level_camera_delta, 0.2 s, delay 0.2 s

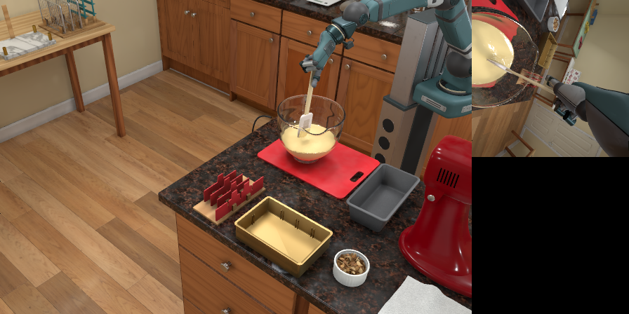R 193 673 1360, -80 55 26, -17 22 -96, 0, tips 66 95 80, 23 45 58, 5 45 53. Base. Camera 1915, 1 60 80, 100 -1 0

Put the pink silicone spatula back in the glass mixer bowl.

R501556511502499501500t498501500i500502497m500503499 B500500500
